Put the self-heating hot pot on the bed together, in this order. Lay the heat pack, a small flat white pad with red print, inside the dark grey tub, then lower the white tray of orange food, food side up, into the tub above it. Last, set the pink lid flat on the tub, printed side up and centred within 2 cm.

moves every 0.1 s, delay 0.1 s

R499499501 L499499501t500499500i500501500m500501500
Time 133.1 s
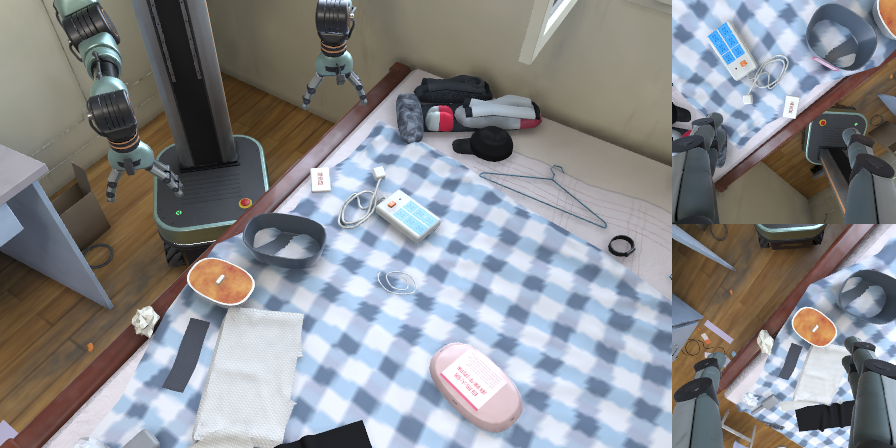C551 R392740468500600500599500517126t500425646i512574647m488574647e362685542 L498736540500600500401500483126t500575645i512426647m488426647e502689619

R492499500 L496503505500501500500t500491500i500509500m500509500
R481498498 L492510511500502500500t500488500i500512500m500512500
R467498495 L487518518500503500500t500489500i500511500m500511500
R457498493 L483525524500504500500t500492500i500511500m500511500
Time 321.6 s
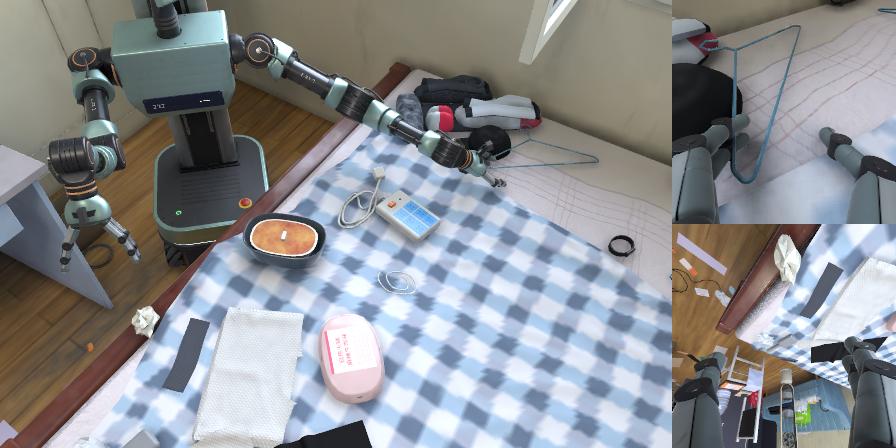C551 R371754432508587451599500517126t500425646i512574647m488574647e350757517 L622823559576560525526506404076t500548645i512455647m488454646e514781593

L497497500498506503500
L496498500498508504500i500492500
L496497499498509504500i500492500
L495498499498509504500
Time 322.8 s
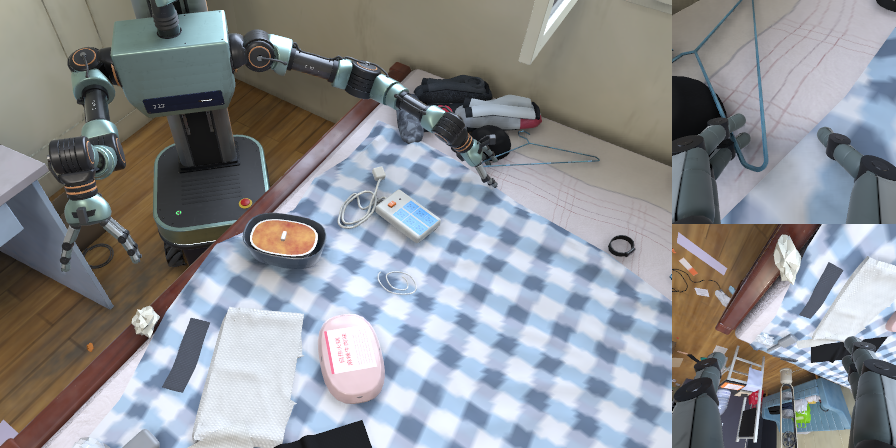C551 R371754432508587451599500517126t500425646i512574647m488574647e350757517 L618822558566575496491502400075t500545645i512451647m488455647e520774612

L495499499501509509500t500503501
R500499500 L495500499501508510500t500505500i500501500m500501499
L496501499502508510500t500506500i500501501m500500499
L496502499502508510500t500507500i500501501
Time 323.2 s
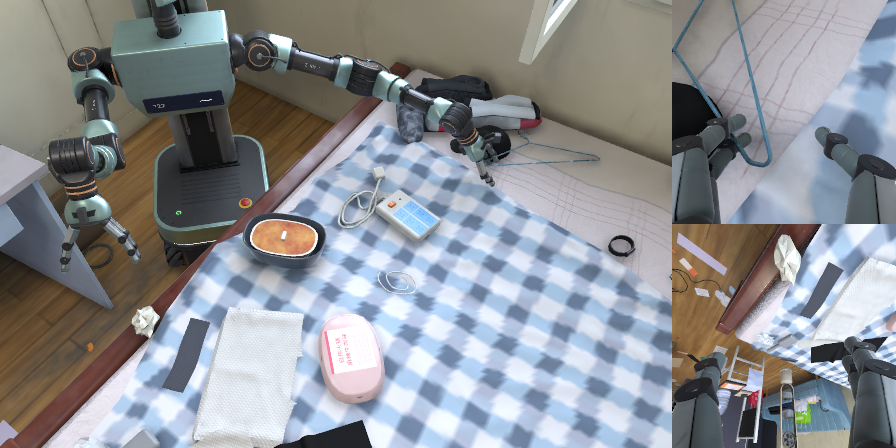C551 R371754432508587451599500517126t500425646i512574647m488574647e350757517 L618821557555583489480501402072t500543646i512451646m488456647e520771611

L495502499502508510500t500508500i500501501m500499500
L495503499i500501500
Lt500508500i500502500m500499500
R499499501 L496504499502501501500m500499500
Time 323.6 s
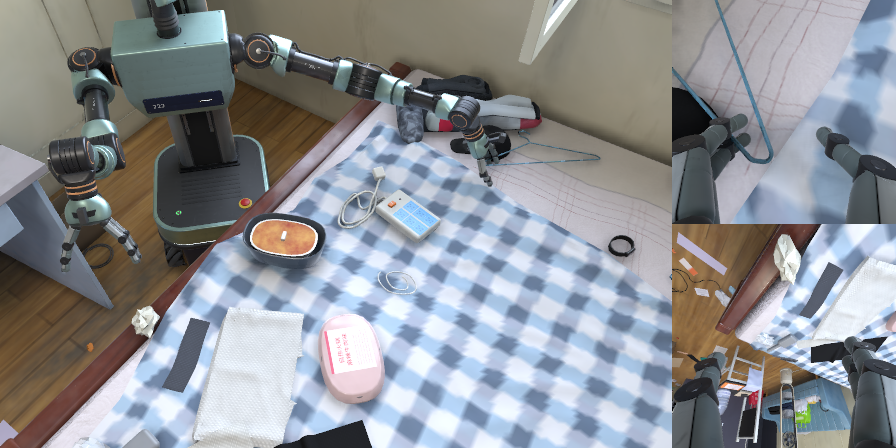C551 R371754432508587451599500517126t500425646i512574647m488574647e350757517 L617820557546588486472499404074t500545645i512453647m488455646e520770603

Lt500509500
Lm500499500
L497504499t500509500
L497501499t500510500
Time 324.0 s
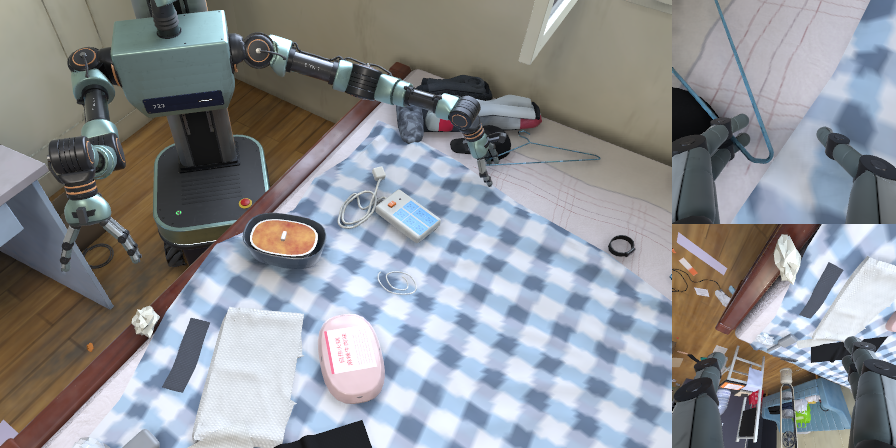C551 R371754432508587451599500517126t500425646i512574647m488574647e350757517 L617820557546588486472500404074t500545646i512454647m488454646e520770603

L498497499
L498497500
L498498500
hold
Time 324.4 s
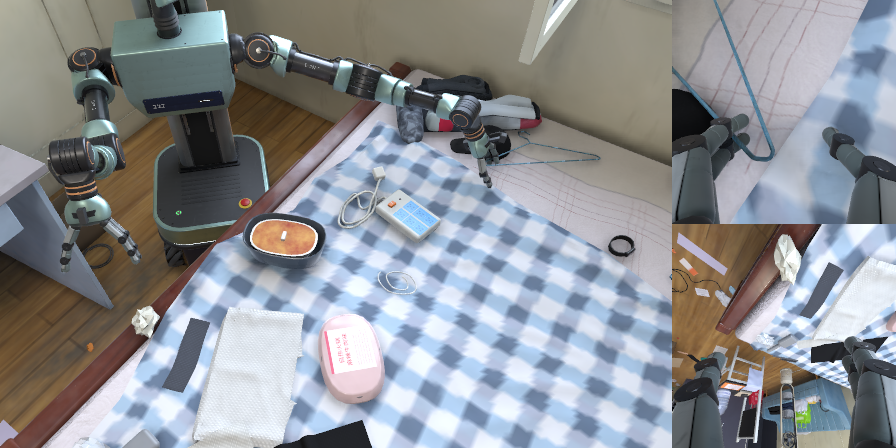C551 R371754432508587451599500517126t500425646i512574647m488574647e350757517 L617820557545588487471500404081t500553646i512454647m488454646e520769602

Lt500500499
R499499501 Lt500494501
Lt500494501
hold
L499499501500500500500t500497500
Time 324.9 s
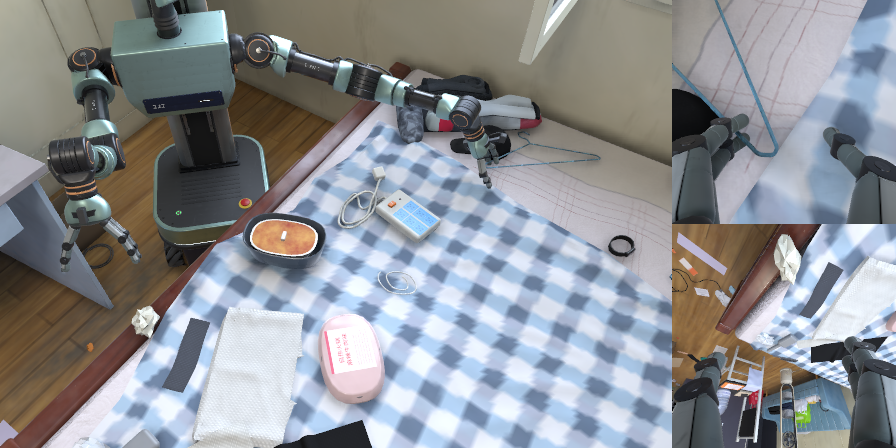C551 R371754432508587451599500517126t500425646i512574647m488574647e350757517 L617819556545588487471500404080t500552646i512454647m488454646e520769602

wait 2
L499498501
hold
R499499501
hold
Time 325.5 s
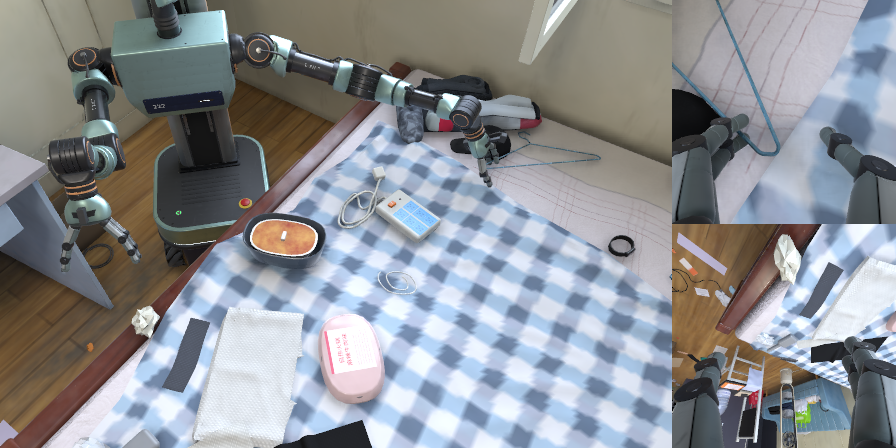C551 R371754432508587451599500517126t500425646i512574647m488574647e350757517 L617819557545588487471500404077t500549646i512454647m488454646e520769602

hold
hold
hold
L498498500
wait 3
L499497501498500500500
L499497501497500500500
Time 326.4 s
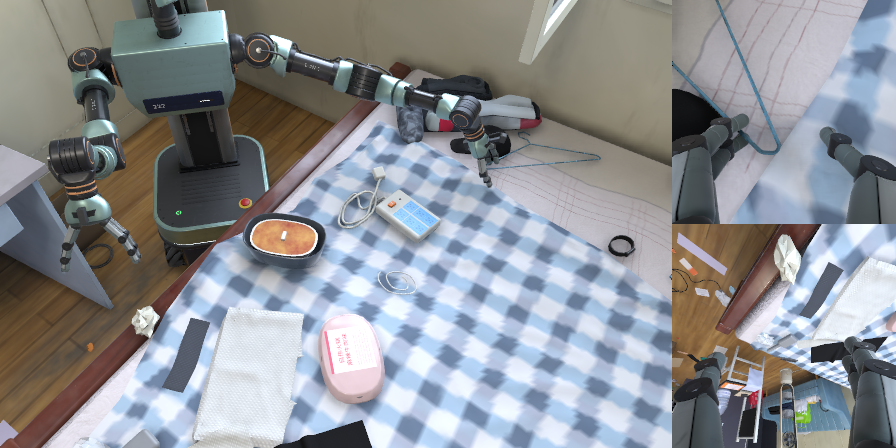C551 R371754432508587451599500517126t500425646i512574647m488574647e350757517 L617819556545588487471500404078t500549646i512454647m488454646e520769602

L499496501497500500500
L498496501497500500500
L498496501497500499500
L499497502497500499500
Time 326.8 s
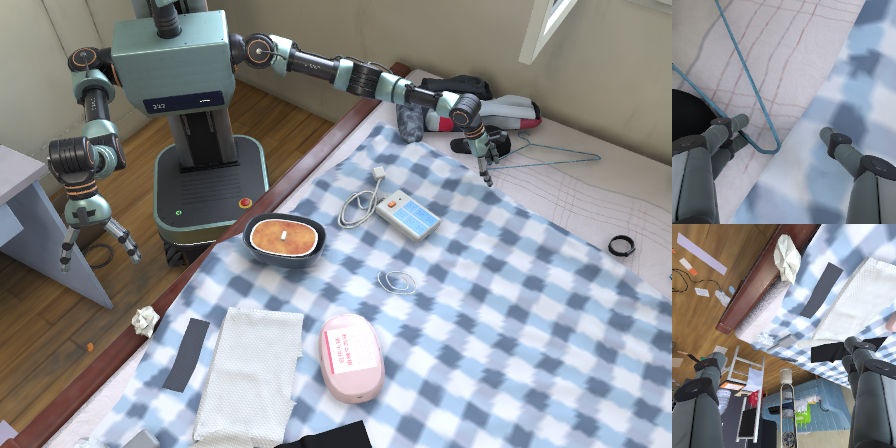C551 R371754432508587451599500517126t500425646i512574647m488574647e350757517 L617819556545588483471496404078t500549646i512454647m488454646e521769605

L499497502498500500500
hold
hold
hold
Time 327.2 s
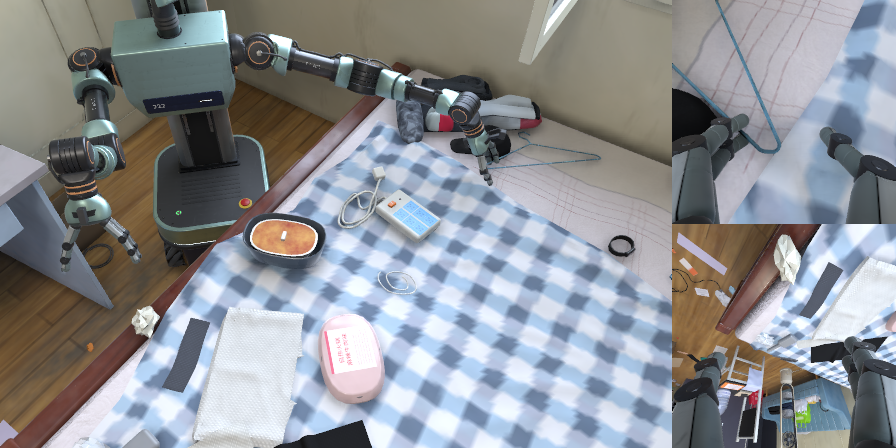C551 R371754432508587451599500517126t500425646i512574647m488574647e350757517 L617818557545587481471494404078t500549646i512454647m488454646e521768607

Lt500491500
Lt500494501
Lt500491500
Lt500492500
Lt500492500
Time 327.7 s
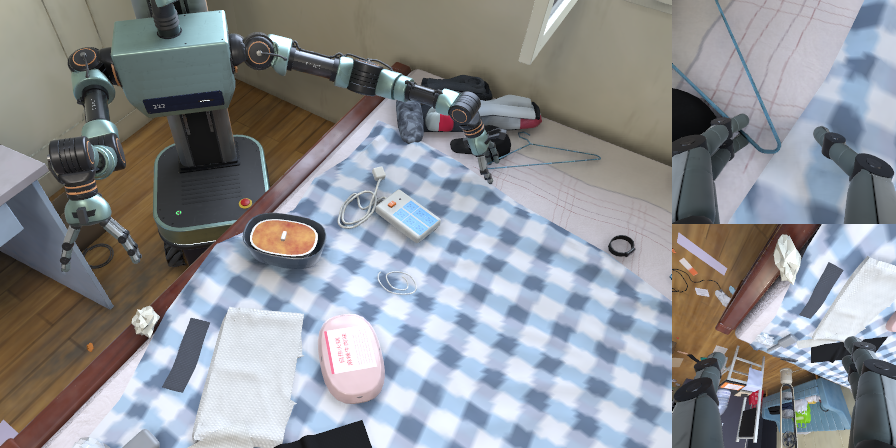C551 R371754432508587451599500517126t500425646i512574647m488574647e350757517 L617818557545587481471494404069t500540646i512454647m488454646e521768607

Lt500493500
Lt500494500
Lt500494500
Lt500494500
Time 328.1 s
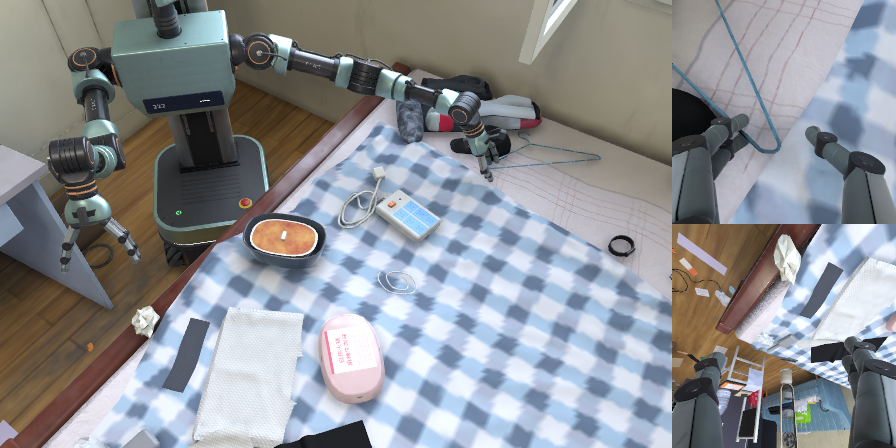C551 R371754432508587451599500517126t500425646i512574647m488574647e350757517 L617818556545587481471494404060t500532646i512454647m488454646e521768607

Lt500494500
Lt500494500
Lt500494500
Lt500495500
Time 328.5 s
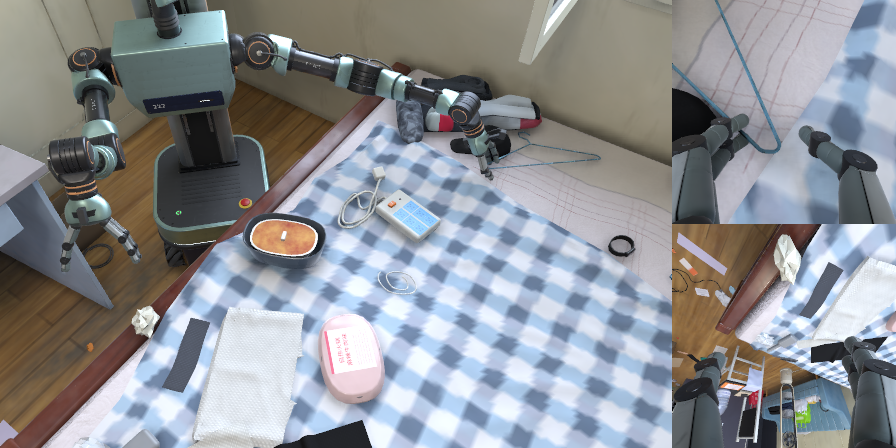C551 R371754432508587451599500517126t500425646i512574647m488574647e350757517 L617818556545587481471494404053t500524646i512454647m488454646e521768607

Lt500490497
Lt500490496
Lt500490496
Lt500492497
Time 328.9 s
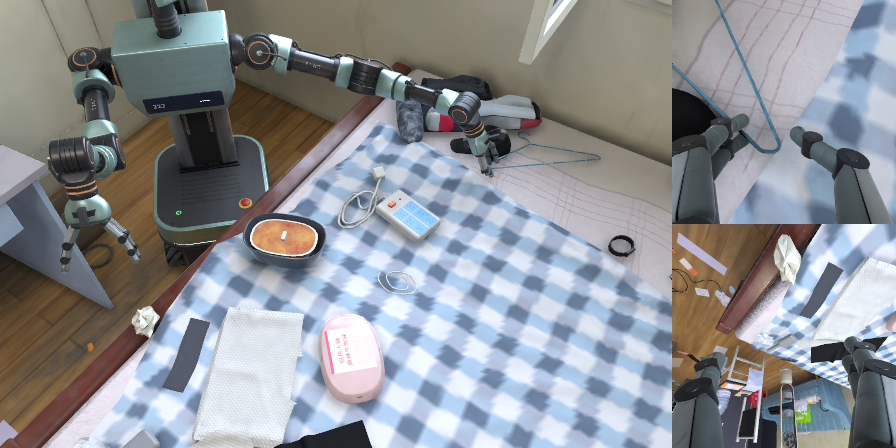C551 R371754432508587451599500517126t500425646i512574647m488574647e350757517 L617818556545587481471494404042t500514643i512454647m488454646e521768607

Lt500493498
Lt500494498
Lt500494498
Lt500494498
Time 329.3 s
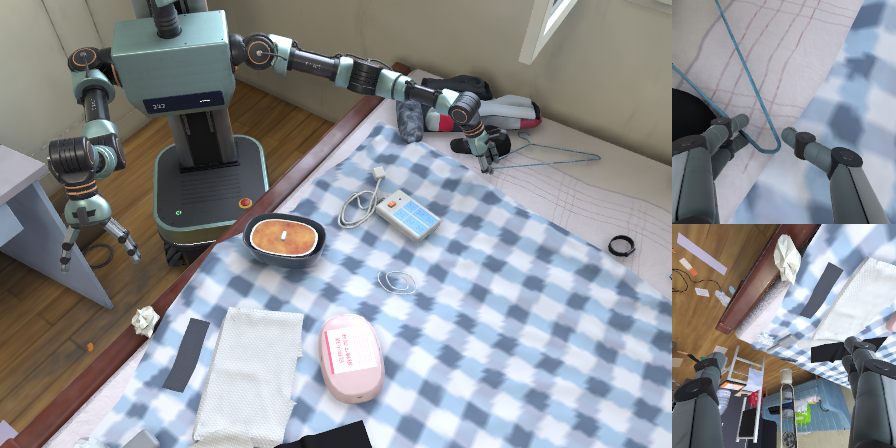C551 R371754432508587451599500517126t500425646i512574647m488574647e350757517 L617818556545587481471494404034t500505641i512454647m488454646e521768607

Lt500494498
Lt500494498
Lt500495498
Lt500495499
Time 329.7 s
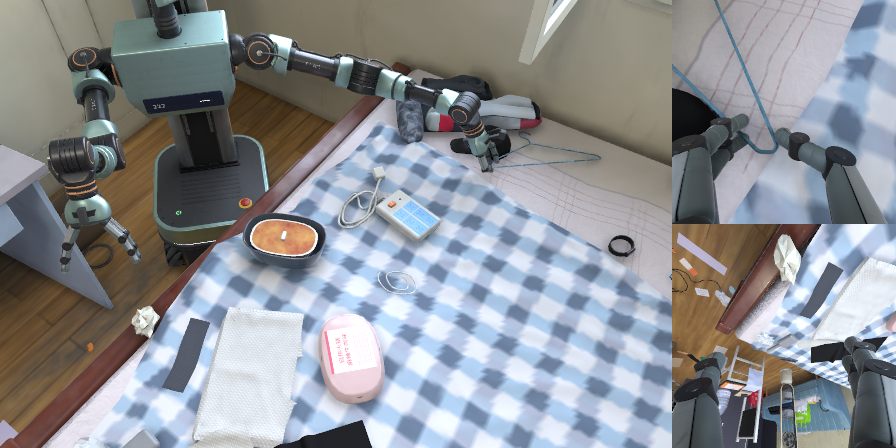C551 R371754432508587451599500517126t500425646i512574647m488574647e350757517 L617818556545587481471494404027t500498638i512454647m488453646e521768607

hold
L498498501500503500500t500496500
L497498500500507500500t500496499
L496498501500508500500t500496499
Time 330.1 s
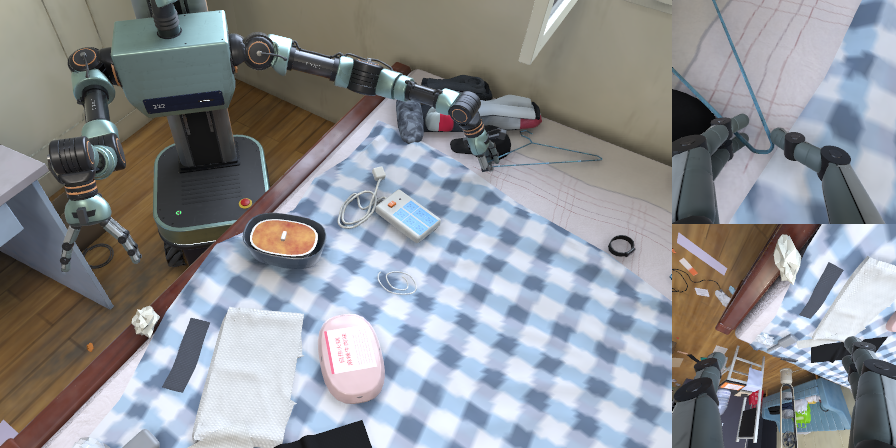C551 R371754432508587451599500517126t500425646i512574647m488574647e350757517 L616818556544587480469494405024t500494638i512454647m488453646e521768607

L496499501500508500500
L496498501500508500500
L496499500499508500500
L496498501499508500500
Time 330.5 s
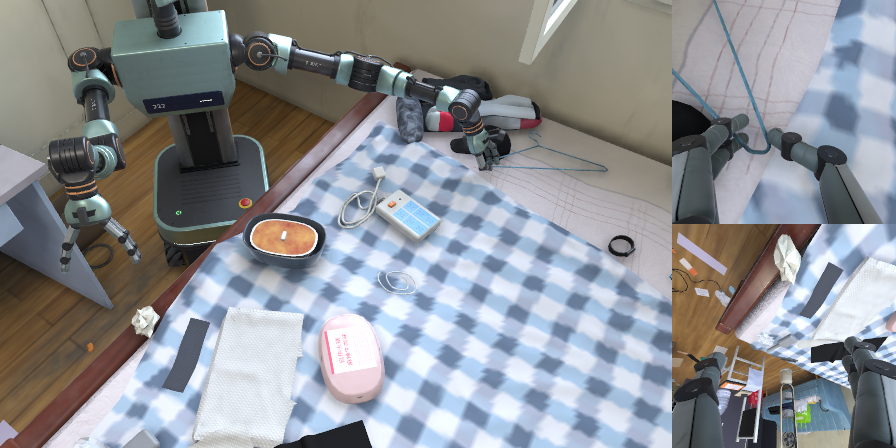C551 R371754432508587451599500517126t500425646i512574647m488574647e350757517 L615818556541587475458494410021t500492638i512454647m488453646e521767610

L496498501500508499500
L496498501500509499500
L495499500500508500500
L496498501500508500500
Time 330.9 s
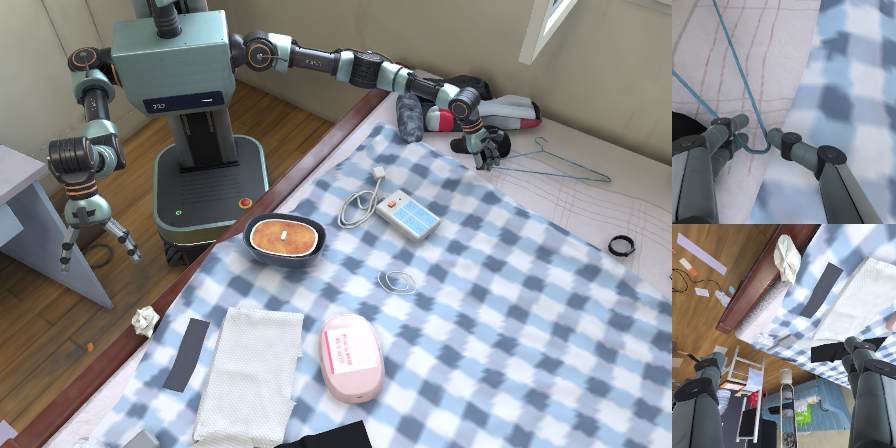C551 R371754432508587451599500517126t500425646i512574647m488574647e350757517 L614818556539587469447494415021t500492638i512454647m488453646e522766613

L496498501500508500500
L496498501500508500500
L496499501500508500500
L496499501500508500500
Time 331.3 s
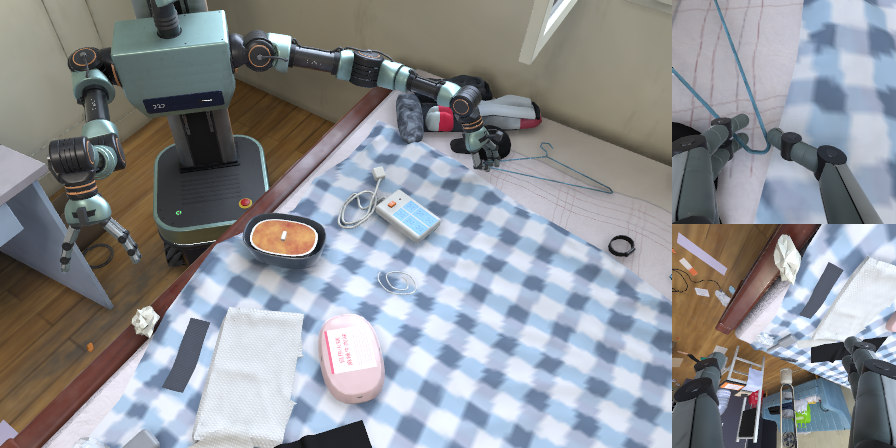C551 R371754432508587451599500517126t500425646i512574647m488574647e350757517 L613818556535587466438494422021t500491637i512454647m488453646e522765613

L495498501500508500500
L495498500500508500500
L496499501500508500500
L496499500499508500500
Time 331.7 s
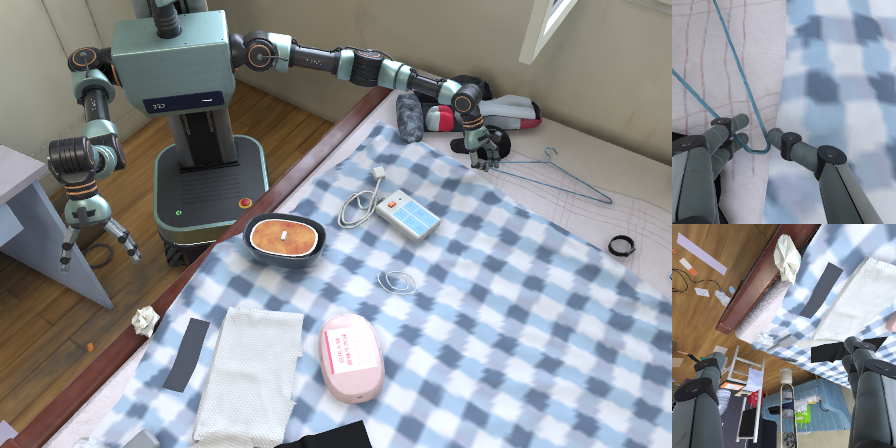C551 R371754432508587451599500517126t500425646i512574647m488574647e350757517 L611818556531587462429494430021t500491637i512454647m488453646e522765613

L495499500499508499500
L495498501500508499500
L496498502500508500500
L496499501500508500500
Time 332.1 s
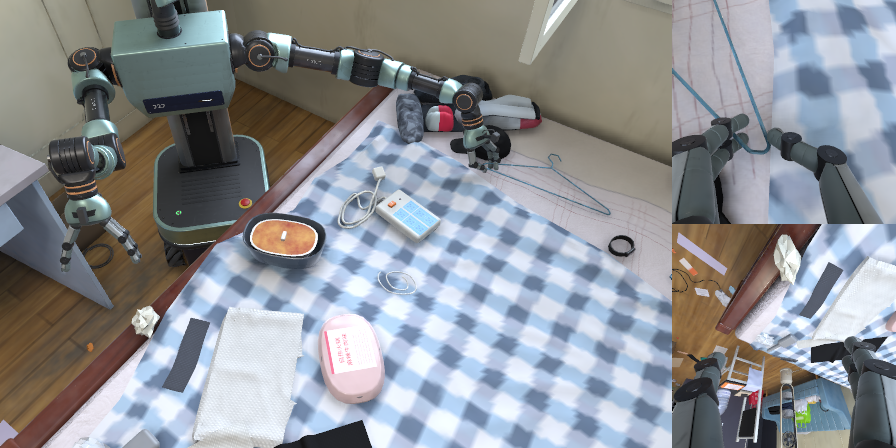C551 R371754432508587451599500517126t500425646i512574647m488574647e350757517 L610818556527587458422494438021t500491637i512454647m488453646e522765613

L496499500500508500500
hold
hold
hold
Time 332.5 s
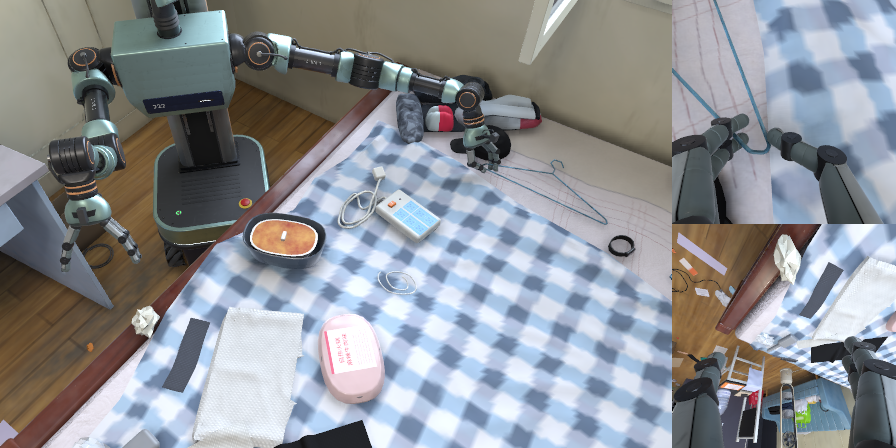C551 R371754432508587451599500517126t500425646i512574647m488574647e350757517 L609819555522587456417494445021t500491637i512454647m488453646e522765610

L499501503
L500503504
L501505504
L501504504
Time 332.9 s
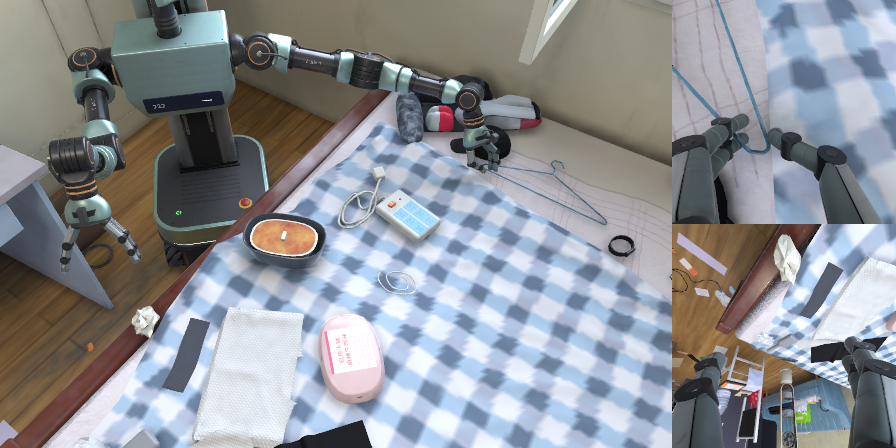C551 R371754432508587451599500517126t500425646i512574647m488574647e350757517 L610820556522587456417494445021t500491637i512454647m488453646e522765610

Lt500503499
L499499502t500502499
Lt500502499
hold
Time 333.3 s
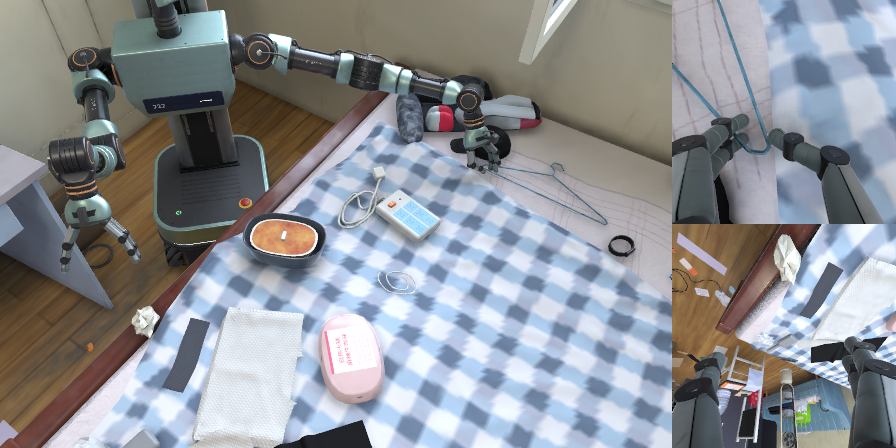C551 R371754432508587451599500517126t500425646i512574647m488574647e350757517 L610821557522587456417494445023t500493636i512454647m488453646e522765608

Lt500507504i500507500m500493500
Lt500508505
Li500507500m500493499
Lt500505503i500506500m500494500
Li500505500m500496500
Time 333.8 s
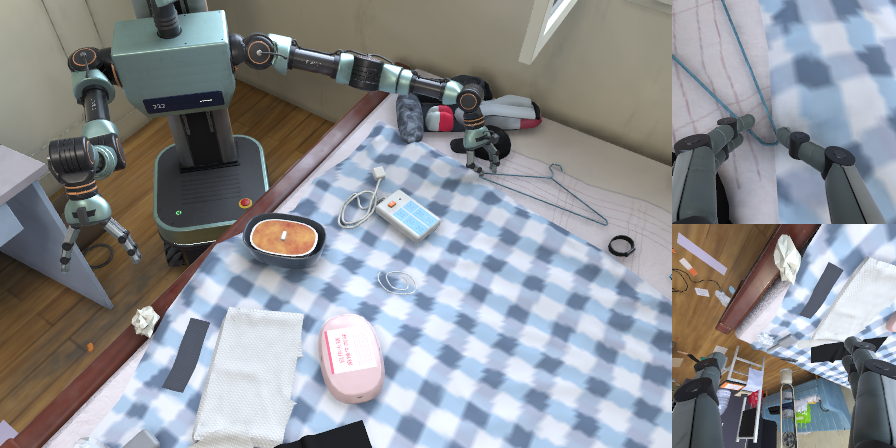C551 R371754432508587451599500517126t500425646i512574647m488574647e350757517 L610821557522587456417494445030t500501641i512461647m488446646e522766608

hold
Lt500501501m500497500
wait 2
Lm500498500
Lm500498500
Lm500498500
Lm500498500
L498497500t500517504i500483500m500509500
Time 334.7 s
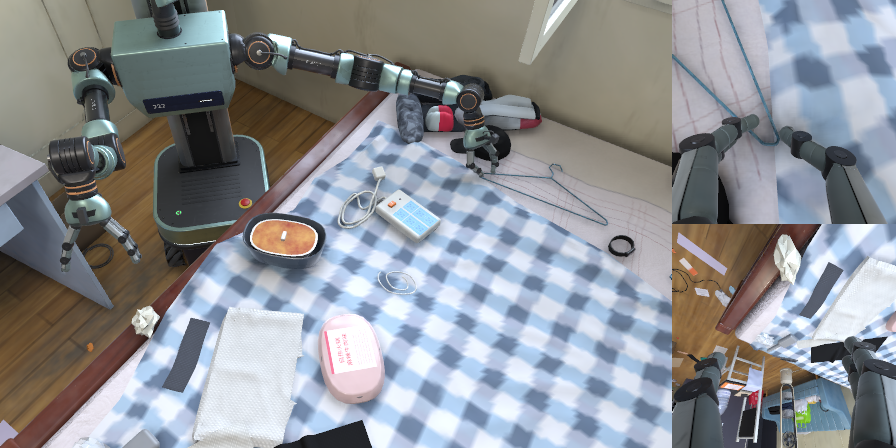C551 R371754432508587451599500517126t500425646i512574647m488574647e350757517 L610821557522587456417494445034t500504643i512465647m488439646e522766608

L497490497t500552504i500474500m500501500
L496480493t500558503i500469499m500491500
L491471485499501499500t500561495i500479500m500483500
L487466478499502499500t500531496i500488500
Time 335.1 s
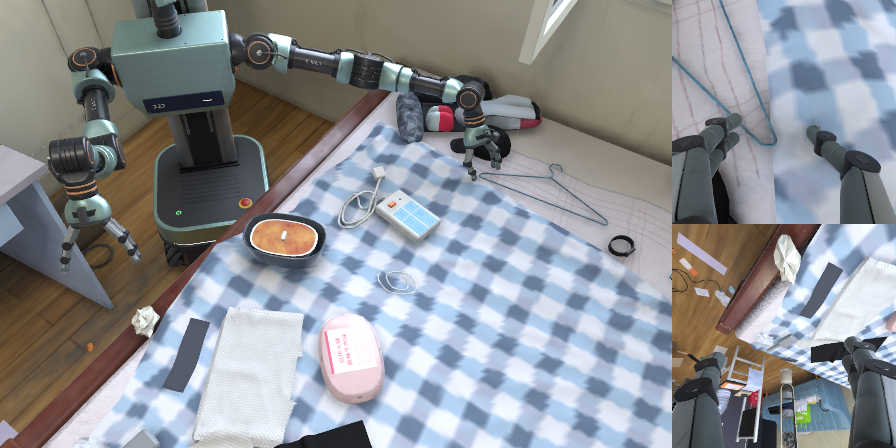C551 R371754432508587451599500517126t500425646i512574647m488574647e350757517 L610817555522587456417494445088t500545649i512441648m488439647e522765609

L479472470498503499500t500511498i500492499m500494500
L472481462497504499500t500502500
L467490459497505499500t500499500
L466493458497505499500i500499500
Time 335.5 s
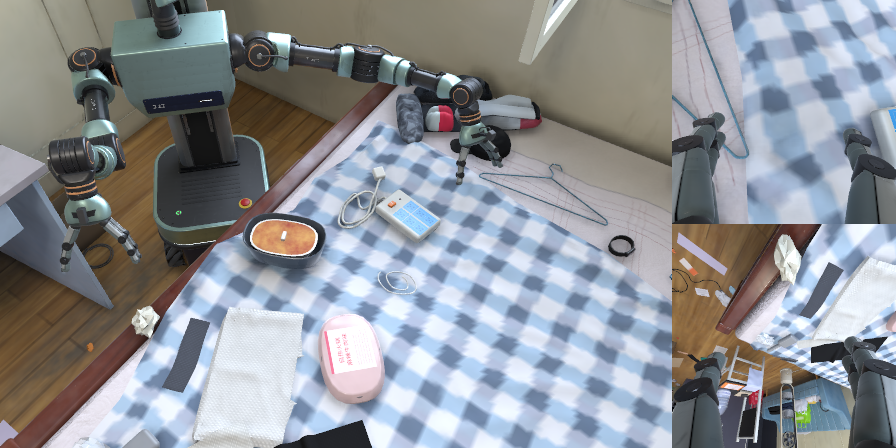C551 R371754432508587451599500517126t500425646i512574647m488574647e350757517 L602807543522586453415494448126t500575645i512427647m488426647e523761615

L465494457496505498500
L466495458496505498500
L466495458496505499500
L466494457496505499500
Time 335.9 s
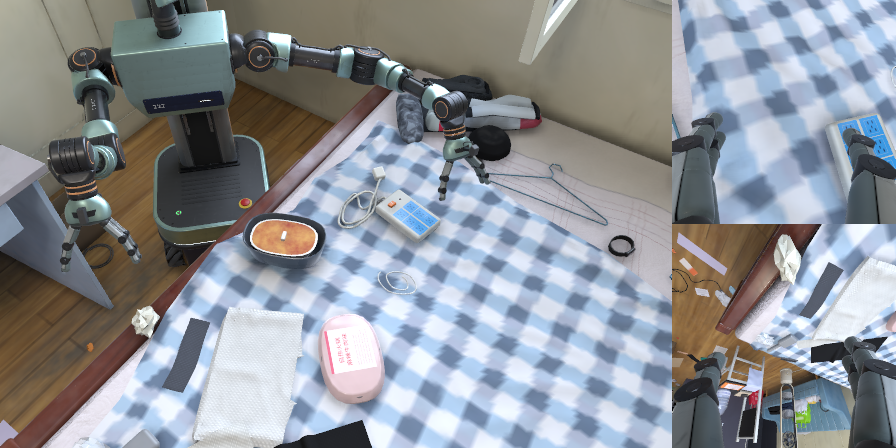C551 R371754432508587451599500517126t500425646i512574647m488574647e350757517 L588805525521583448411494455126t500575645i512426646m488426647e522764614

L466495458497505498500
L466495458497505498500
L467495458496505498500
L467494457496505498500
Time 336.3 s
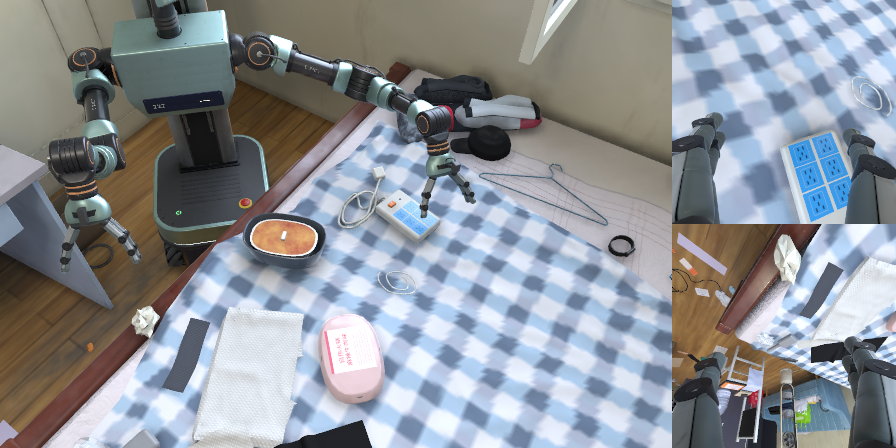C551 R371754432508587451599500517126t500425646i512574647m488574647e350757517 L573803507519580443408494461126t500575645i512426647m488426647e519775604

L466495457497505497500
L466494457497505497500
L465495457496504497500
L467495458496504498500
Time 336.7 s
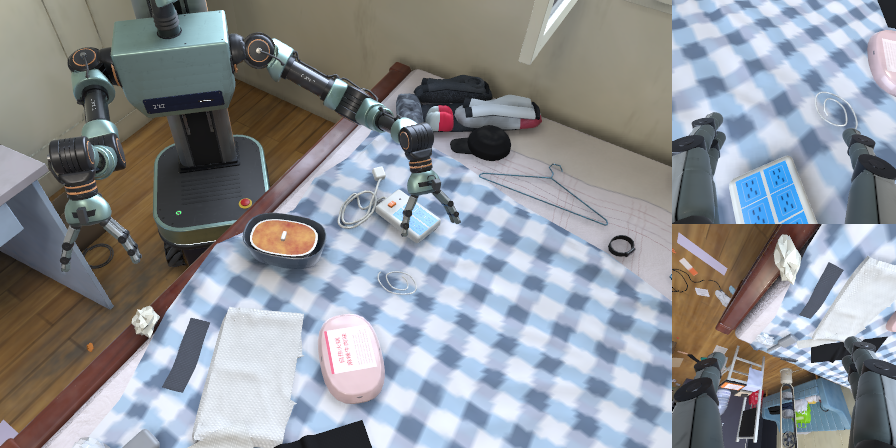C551 R371754432508587451599500517126t500425646i512574647m488574647e350757517 L561802491517577439405495468126t500575645i512426647m488426647e512783590

L466495457496504498500
L466494457496504497500
L466495458496504497500
L466495458496505497500
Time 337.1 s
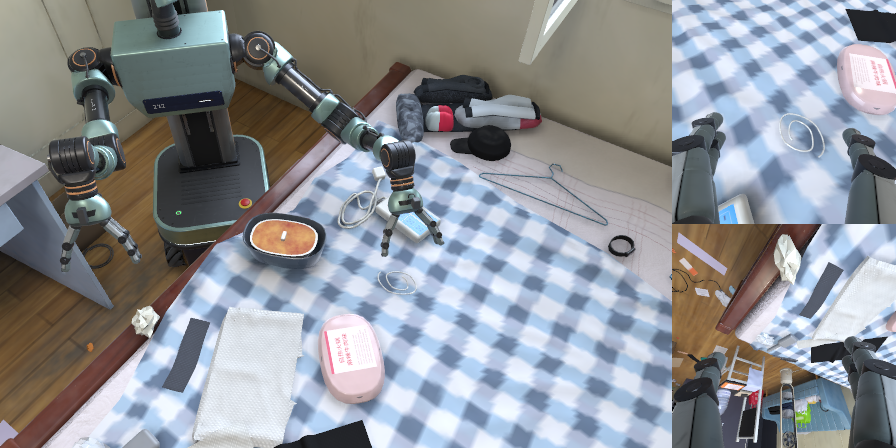C551 R371754432508587451599500517126t500425646i512574647m488574647e350757517 L545800471516573433403497474126t500575645i512426647m488426647e503787576

L466495457497505497500
L467494458497504497500
L466494458496504497500
L466495457496504497500
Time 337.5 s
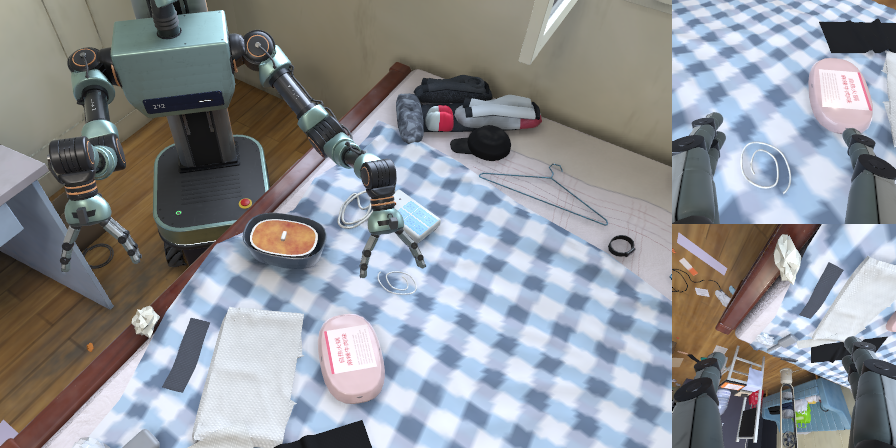C551 R371754432508587451599500517126t500425646i512574647m488574647e350757517 L531798453514569429402500481126t500575645i512426647m488426647e491787562

L467495458496503497500
L467494459496503497500
L468495461496504497500
L470495462496504497500
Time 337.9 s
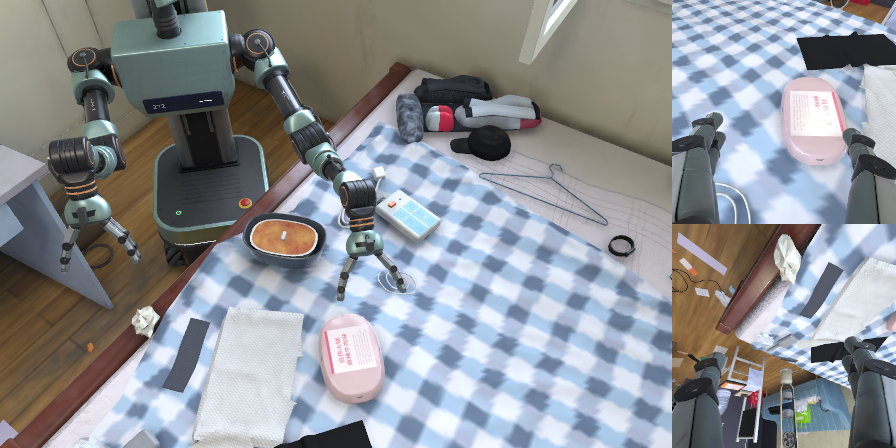C551 R371754432508587451599500517126t500425646i512574647m488574647e350757517 L517797435512565425401503486126t500575645i512426647m488426647e480781550

L475496469497503497500
L481496478
L489497489499501499500
L496497497
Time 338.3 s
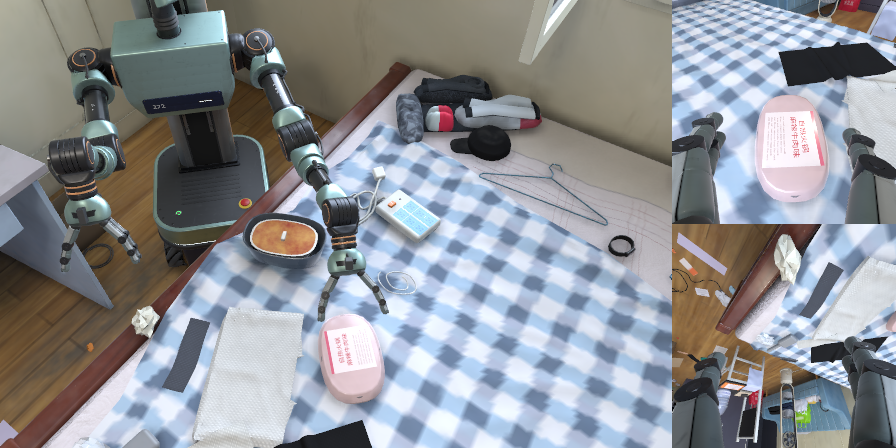C551 R371754432508587451599500517126t500425646i512574647m488574647e350757517 L506796421511561422401506490126t500575645i512426647m488426647e472769541

hold
hold
hold
hold
L500499503
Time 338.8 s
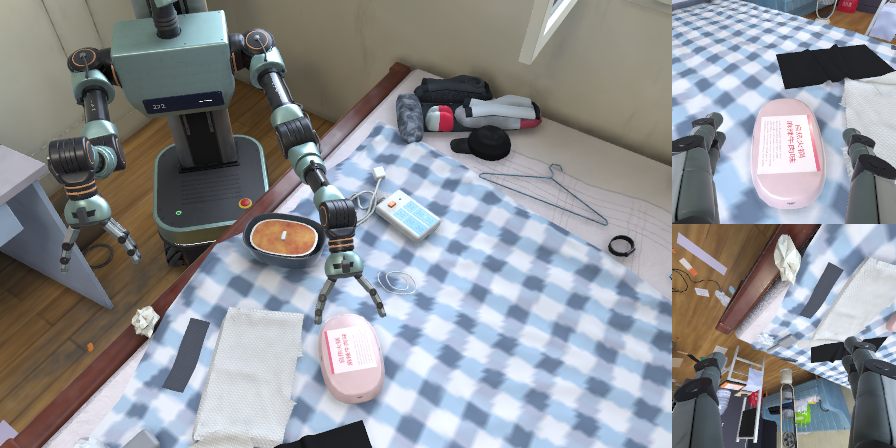C551 R371754432508587451599500517126t500425646i512574647m488574647e350757517 L506795420511561421401506491126t500575645i512426647m488426647e472767541

L500499504
hold
hold
hold
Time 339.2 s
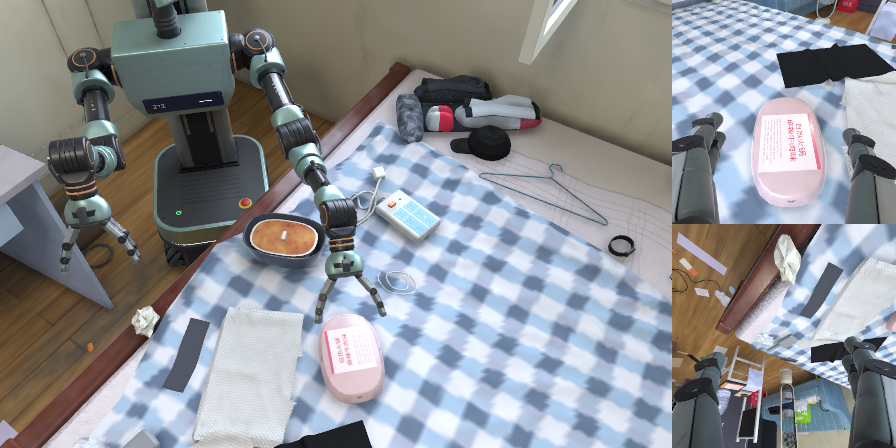C551 R371754432508587451599500517126t500425646i512574647m488574647e350757517 L506796421511561421401506491126t500575645i512426647m488426647e472768541

R499501501 L499501501
R500508501e500507500 L499507501e499507500
R500517501e500516500 L499516501e499516500
R500524500e500523500 L499523501e499524500
R499525500e500525500 L499525501e499524500
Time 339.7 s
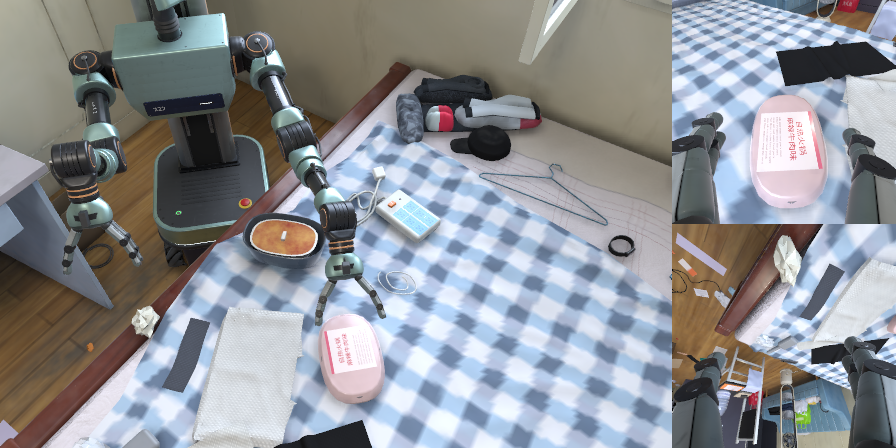C551 R371758432508587451599500517126t500425646i512574647m488574647e350761517 L506800421511561421401506491126t500575645i512426647m488426647e472772541

R499525501e500525500 L499524502e499523500
R499521501e500522500 L499521502e500521500
R499514501e500515500 L499514502e500516499
hold
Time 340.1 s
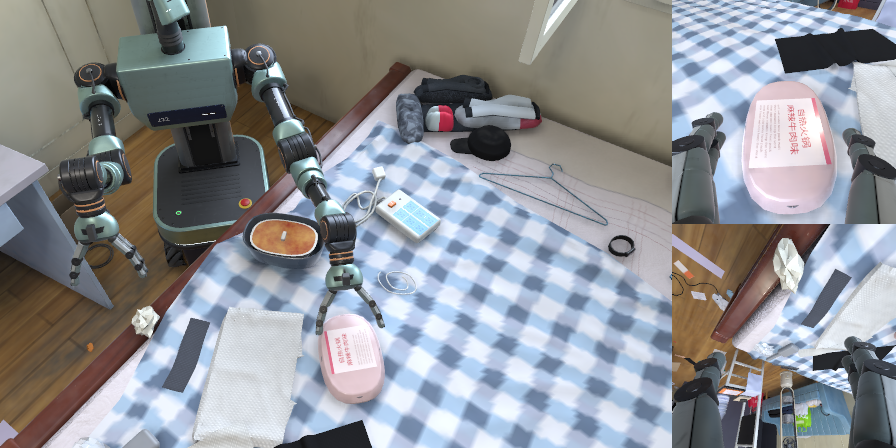C551 R371769432508587451599500517126t500425646i512574647m488574647e350772517 L506810421511561421401506491126t500575645i512426647m488426647e472783541

hold
L500497501
hold
R500501501
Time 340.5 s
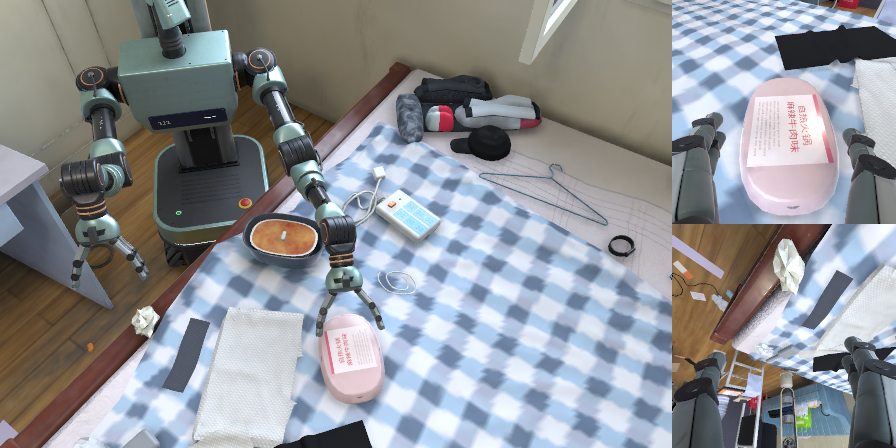C551 R371770432508587451599500517126t500425646i512574647m488574647e350773517 L506812421511561421401506491126t500575645i512426647m488426647e472784541

R500500501 Lt500501500
Lt500506497i500495497m500495497
Lt500515491i500485492m500485492
Lt500522485i500477486m500477486
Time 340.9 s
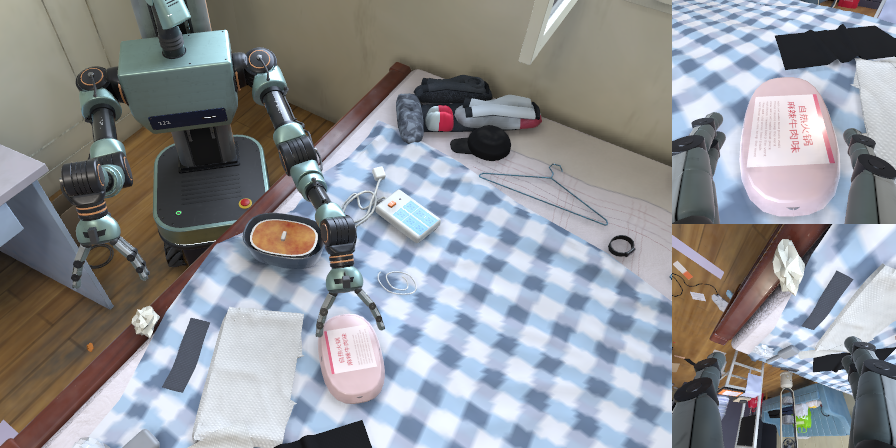C551 R371770432508587451599500517126t500425646i512574647m488574647e350773517 L506812420511561421401506491126t500577645i512425646m488425646e472784541

Lt500521484i500477485m500477485
Li500485489m500485489
Lt500506494
hold
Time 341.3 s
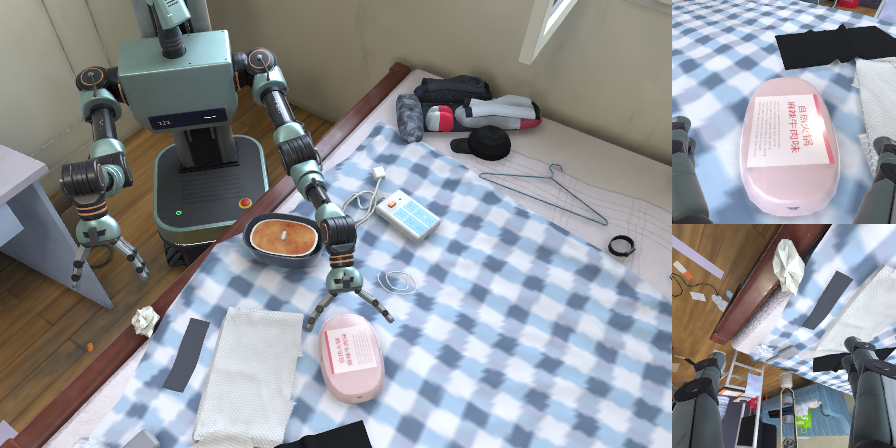C551 R371770432508587451599500517126t500425646i512574647m488574647e350773517 L506812420511561421401506491126t500600628i512400631m488400631e472784541

hold
L496506501501497500500t500495504i500506503m500505503
L493514501502495499500
L493521501502496499500t500495504i500505503m500505503
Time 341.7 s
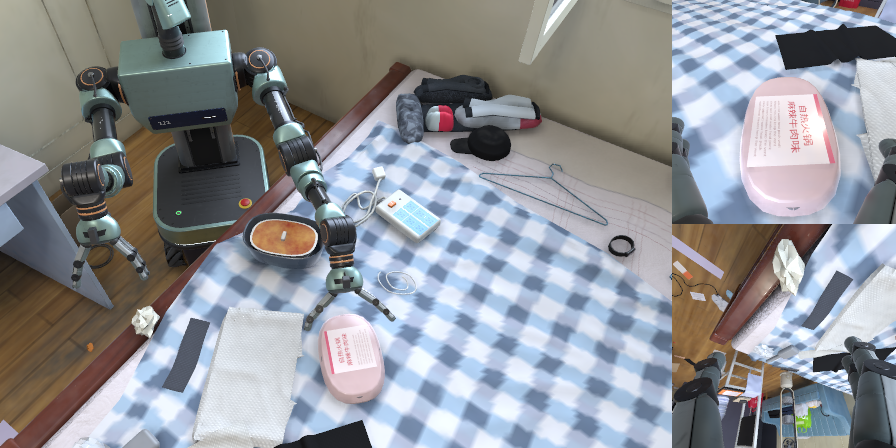C551 R371770432508587451599500517126t500425646i512574647m488574647e350773517 L506813420512561422401506489126t500601627i512399630m488399630e472784541

L496522501501497500500t500495504i500505502m500505502
L499520502t500496504i500504502m500505503
L499515502t500499501i500502501m500501501
L499508502t500492505i500507504m500506504
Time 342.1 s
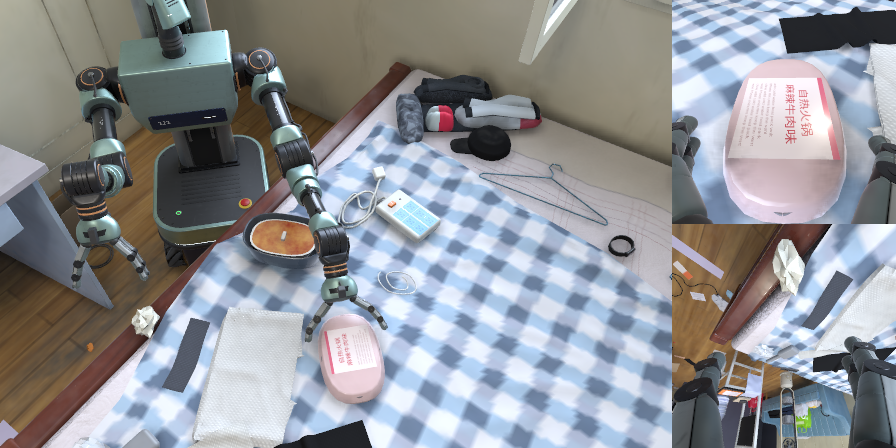C551 R371770432508587451599500517126t500425646i512574647m488574647e350773517 L504822420516563424401507485126t500594632i512408634m488407634e469786541

Lt500497502i500502502m500502501
Lt500494504i500505503m500505503
Lt500503499i500497498m500499499
Lt500503498
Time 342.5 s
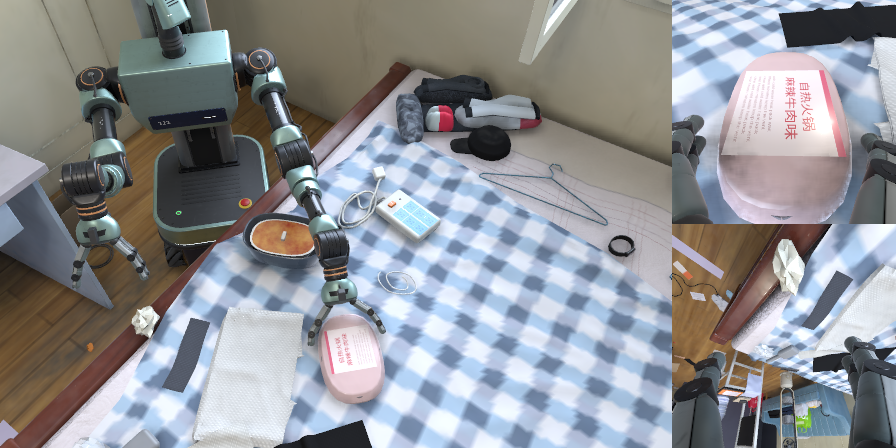C551 R371770432508587451599500517126t500425646i512574647m488574647e350773517 L504824420516563424401507485126t500589636i512412637m488411637e469787541

hold
hold
hold
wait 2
L499498501
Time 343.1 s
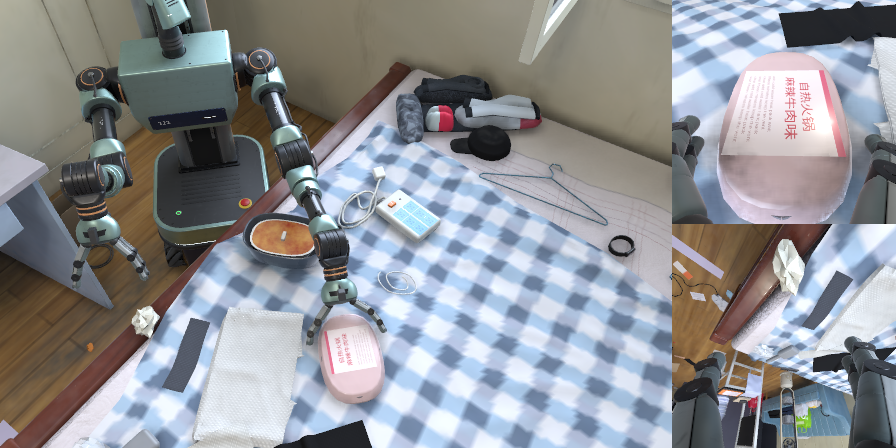C551 R371770432508587451599500517126t500425646i512574647m488574647e350773517 L504824420516563424401507485126t500593634i512409635m488409635e469787541

hold
hold
hold
Lt500499502i500503503m500506505
Lt500487509m500517508
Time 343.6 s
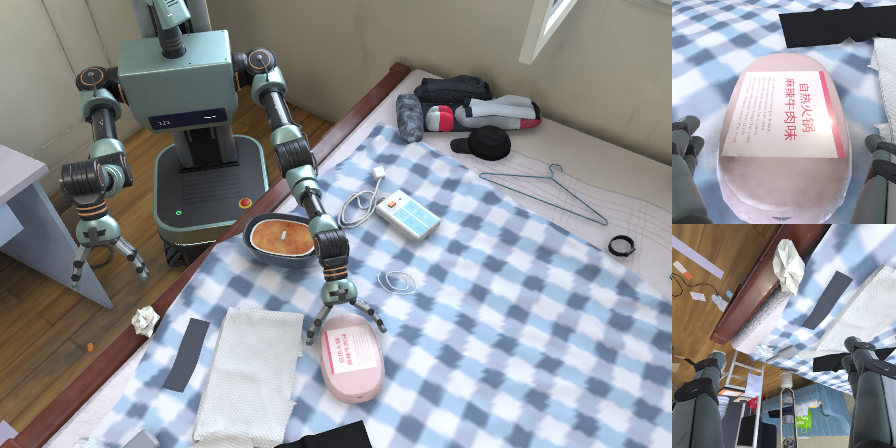C551 R371770432508587451599500517126t500425646i512574647m488574647e350773517 L504824420516563424401507485126t500593634i512409635m488409635e469786541

Lt500488508i500502503m500518509
Lt500488507i500499500m500518507
Lt500481509i500497499m500518506
Lt500477510i500496498m500519505
